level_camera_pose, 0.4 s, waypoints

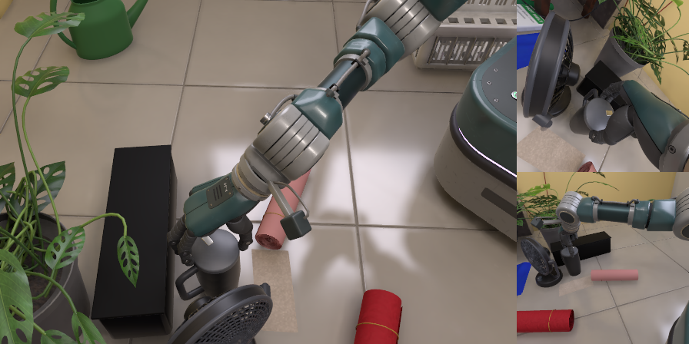R -62 613 341, -2 100 -1, -98 -2 -21, 66, tips 15 7 124, 24 88 125, 6 89 125, -10 42 57, -22 41 52. Camera 743, 0 78 62, 100 0 0
R485653335498600499402498479066t500500500i500500500m500500500r500500500l500500500

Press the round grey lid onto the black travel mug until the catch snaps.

R485654335498600499402498479069t500498500i500501500m500501500r500501500
